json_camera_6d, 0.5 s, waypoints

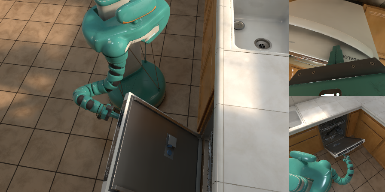R -142 139 1488, 91 41 7, 16 -52 84, 0. Camera 1925, -4 -53 -85
{"arm": {"position": [-0.142, 0.139, 1.488], "rotation": [-0.381, 0.754, 0.535, 0.161, -0.516, 0.842], "gripper": 0.000}}

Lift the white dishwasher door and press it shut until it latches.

{"arm": {"position": [-0.050, 0.101, 1.393], "rotation": [-0.310, 0.844, 0.439, 0.109, -0.427, 0.898], "gripper": 0.005}}
